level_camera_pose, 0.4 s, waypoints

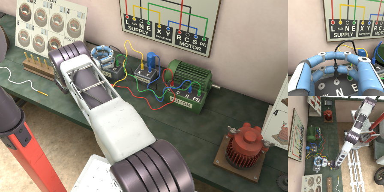R -171 844 978, 67 0 74, 74 1 -67, 0, tips 19 -8 131, 18 4 131, -18 10 129, -18 -11 129. Base. Camera 965, -2 76 65, 100 2 0
R457711495567500574574501433000t500500500i500500500m500500500r500500500 B500500500

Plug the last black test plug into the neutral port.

R457714495t499517486i500474477m500477484r500524483
